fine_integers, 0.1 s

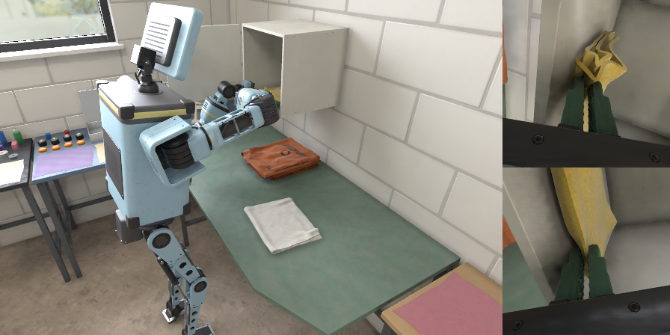R 628 5 391, 95 -9 -29, 29 -3 96, 7. L 645 166 393, 95 -10 -29, 29 -4 96, 7. Base. Camera -317 -1141 950, 48 70 -52, 82 -57 -1
62817,502,39083,14757,13397,9972,742,64458,16564,39275,14854,13286,9907,687,0,0,0

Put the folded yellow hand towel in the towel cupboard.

62377,620,39112,14755,13262,9974,521,64051,16624,39181,14892,13322,9880,509,-12,-11,2
